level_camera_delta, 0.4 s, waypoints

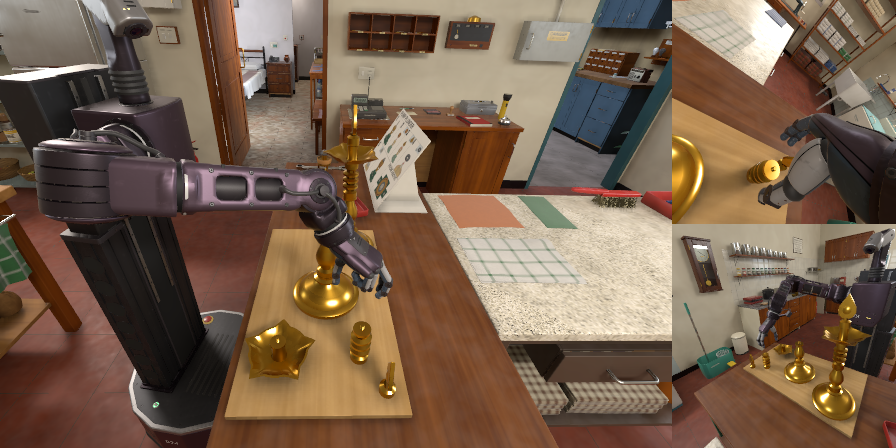R 52 398 408, -7 100 2, 97 8 -22, 65, tips 12 0 104, 20 78 105, 5 79 105, -8 34 55, -18 33 50. Base. Camera 1395, 2 55 84, 100 -3 0

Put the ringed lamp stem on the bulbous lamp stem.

R514549468499461490501t500499500i500501500m500500500r500500500l500500500 B500500500
